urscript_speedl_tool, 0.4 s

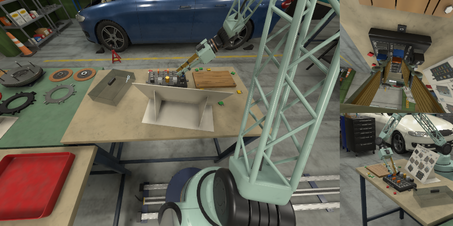R 74 494 722, -74 67 -3, 4 0 -100, 35. Camera 583, 0 82 58, 100 0 0

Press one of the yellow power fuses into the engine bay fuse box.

speedl(in_tool([-0.023, -0.011, -0.052, 0.13, 0.08, 0.22]), a=5)
rq_move(204)
